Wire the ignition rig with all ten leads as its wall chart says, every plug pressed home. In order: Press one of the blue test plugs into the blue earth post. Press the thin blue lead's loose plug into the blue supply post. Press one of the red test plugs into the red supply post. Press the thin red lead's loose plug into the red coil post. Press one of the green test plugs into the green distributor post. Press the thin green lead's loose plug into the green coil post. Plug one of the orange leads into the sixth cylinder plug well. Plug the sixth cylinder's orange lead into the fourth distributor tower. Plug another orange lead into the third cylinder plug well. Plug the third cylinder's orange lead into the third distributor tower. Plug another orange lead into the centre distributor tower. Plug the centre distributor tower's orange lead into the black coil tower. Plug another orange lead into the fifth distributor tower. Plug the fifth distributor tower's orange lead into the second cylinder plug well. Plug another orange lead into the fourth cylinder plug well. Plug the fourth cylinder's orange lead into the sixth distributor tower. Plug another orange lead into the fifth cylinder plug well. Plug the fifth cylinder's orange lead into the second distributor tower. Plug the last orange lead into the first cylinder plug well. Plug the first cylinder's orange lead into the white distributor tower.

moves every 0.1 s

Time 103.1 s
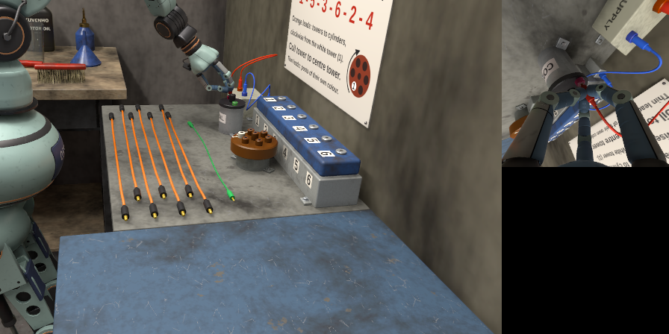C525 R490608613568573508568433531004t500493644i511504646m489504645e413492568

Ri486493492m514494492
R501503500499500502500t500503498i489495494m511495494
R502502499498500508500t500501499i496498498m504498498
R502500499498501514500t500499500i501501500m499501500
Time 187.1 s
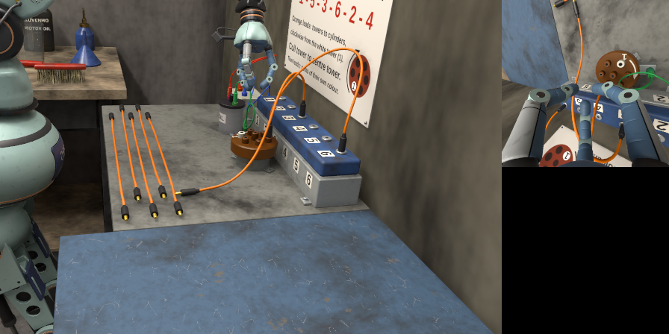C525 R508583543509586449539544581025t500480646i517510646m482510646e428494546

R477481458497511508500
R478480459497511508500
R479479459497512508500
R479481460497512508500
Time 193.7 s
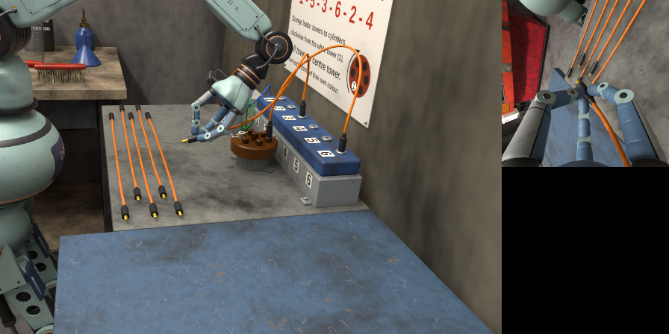C525 R481603506443577472578562511009t500490644i513505645m487505645e443507523

R509483523498510484500
R509488525499510485500i484497492
R510491525499509484500
R510493526498509484500
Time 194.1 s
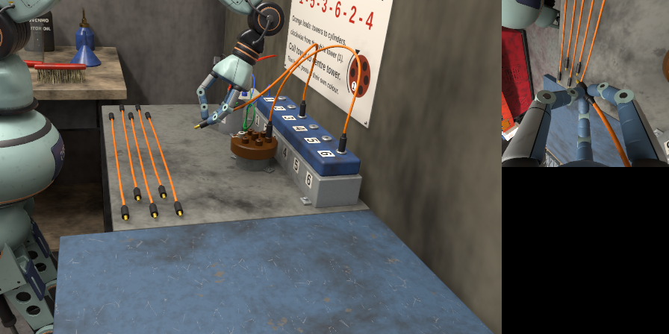C525 R486597517459588476591541497009t500490644i513505645m487505645e436498527

R510494527498509484500m517496492
R510496527499509484500
R510497527499510484500
R510498528498510484500t500504498m517496491
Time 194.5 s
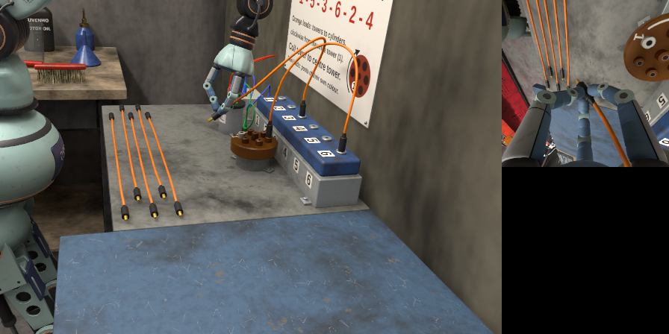C525 R491596527476595478597521485009t500490644i513505645m487505645e430492532

R511500528498509483500
R511500528498509483500
R510500528499509484500
R510500528499509484500
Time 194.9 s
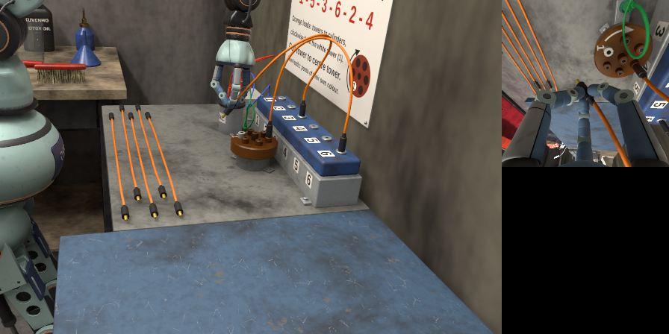C525 R497596541499597476595493469009t500490644i513505645m487505645e425488537

R510501527498509483500m518497491
R511501528498509483500
R511502528498510484500
R511503526498510484500
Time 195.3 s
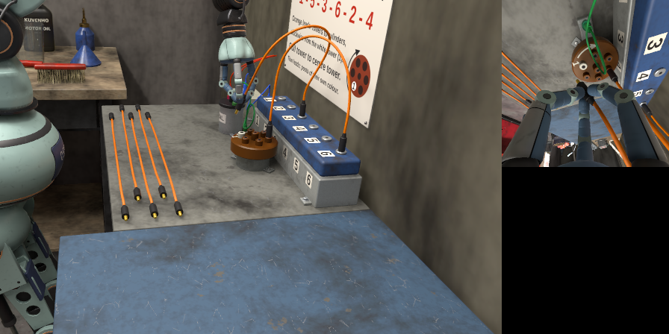C525 R501596552517594472586472458009t500490644i513505645m487505645e423488544

R513505524498509483500
R517509516498509483500
R522512506499509484500
R523514496499507487500
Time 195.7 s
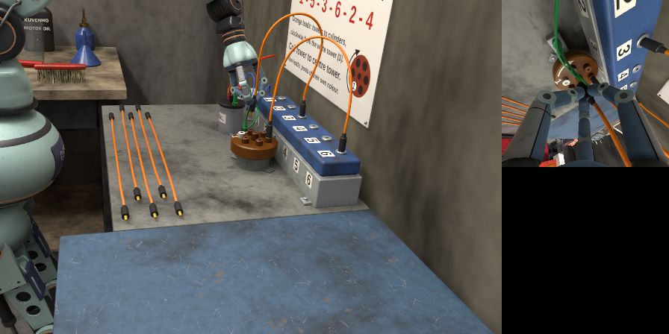C525 R510600560537586464568449447009t500490644i513505645m487505645e425492550

R521514490499506490500
R515510490499504493500i483497492
R509506493
R504502496500500498500t500503498
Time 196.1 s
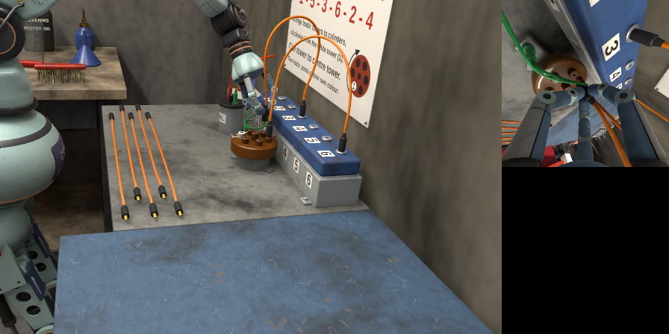C525 R517604556543581461559442444009t500490644i513505645m487505645e429497551

Rm518497490
hold
hold
hold
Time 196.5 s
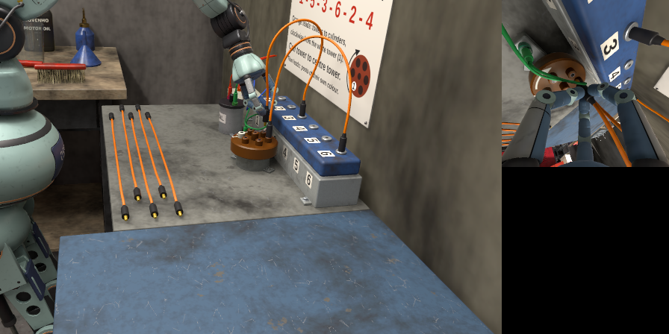C525 R517604556544581461558441444009t500490644i513505645m487505645e429497551

R500503501498500500500
R500506502497500501500
R500508502
R500507501m518497491
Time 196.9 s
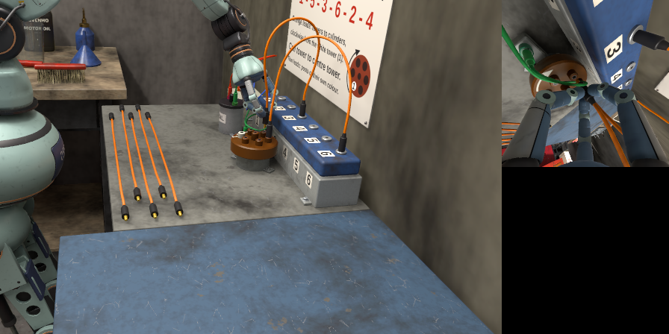C525 R517606556543580459559440446009t500490643i513505645m487505645e430499552

R500506500
R500505499i483496491
R500505499
R500505499i483497491
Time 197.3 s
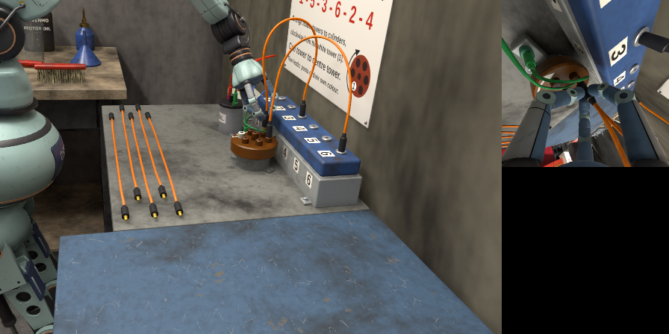C525 R517608556544580459559440446009t500490643i513505645m487506645e431500553

Rt500502499m517497491
R501504499
hold
hold
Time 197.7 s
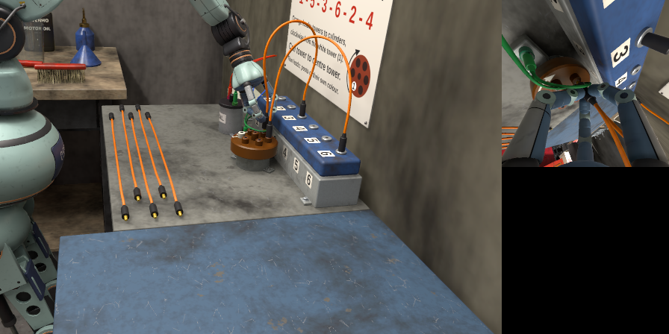C525 R517609556543580459559440446010t500490643i513506645m487506645e432500553

Ri482496491
hold
hold
hold
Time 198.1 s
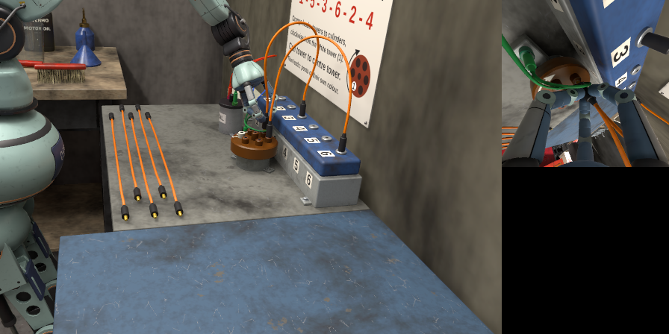C525 R517609556543580459559440446010t500490643i513506645m487506645e432500553

R500503500t500504498i479495489m521495488
R499506501t500509495i474492484m526491483
R499509501t500510495i473491483m527491482
R500510500
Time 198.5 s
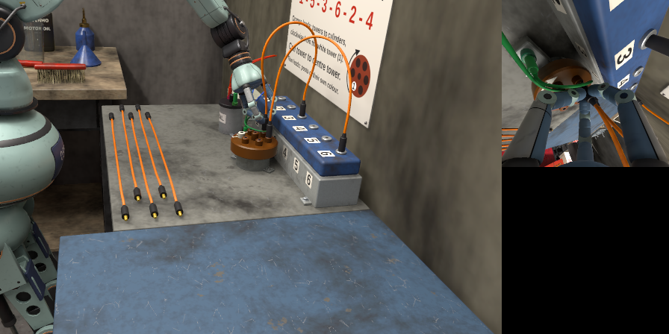C525 R517611557544580459559440446008t500493642i513506645m488506645e432501553

R500511500t500507496i473491482
R500512500i473490482
R501511499t500509494i477487484m523487485
hold
